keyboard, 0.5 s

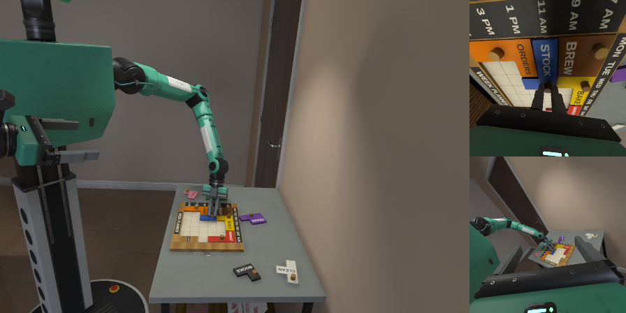R -323 208 588, 67 18 72, 66 30 -69, 110. L -49 687 1079, -6 93 -37, 99 0 -16, 15. Base. Camera 727, 3 36 93, 100 -7 0

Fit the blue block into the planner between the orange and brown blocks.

L> f4 w2 z10
